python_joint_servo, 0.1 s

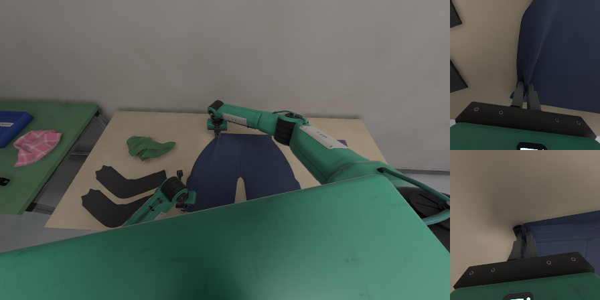R joints 60 12 -82 52 -114 74 -124, 692 -85 816, 0 1 -100, -24 -97 -1, 8. L joints 3 28 -48 121 21 -100 41, 324 126 815, 1 -1 -100, -24 -97 1, 9. Torso joints 770. Base. Head -11 57. Camera 122 -13 1547, 53 -11 -84, -20 -98 0
right.servo_j([1.051, 0.202, -1.424, 0.914, -1.998, 1.285, -2.164])
right.gripper.move(0.008)
left.servo_j([0.057, 0.490, -0.838, 2.116, 0.367, -1.743, 0.715])
left.gripper.move(0.009)
torso.move(0.770)
base.move(0.000, 0.000, 0.000)
head.move(-0.200, 1.001)

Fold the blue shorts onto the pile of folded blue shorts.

right.servo_j([1.047, 0.207, -1.426, 0.913, -1.999, 1.285, -2.167])
left.servo_j([0.054, 0.486, -0.843, 2.112, 0.362, -1.741, 0.718])
left.gripper.move(0.005)
